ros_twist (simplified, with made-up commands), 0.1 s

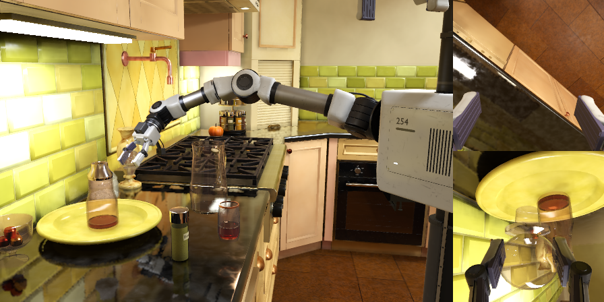R 678 -642 160, 67 41 -62, -50 87 3, 52. L 564 247 515, 0 0 -100, 0 100 0, 96. Camera 1026 627 451, -47 -86 -20, -88 48 0

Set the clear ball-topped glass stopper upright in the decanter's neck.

right_twist: {linear: {x: 0.112, y: 0.134, z: 0.137}, angular: {x: -0.10, y: 0.12, z: -0.03}}
right_gripper: {position: 0.038}
left_twist: {linear: {x: 0.000, y: 0.000, z: 0.000}, angular: {x: 0.00, y: 0.00, z: 0.00}}
left_gripper: {position: 0.096}
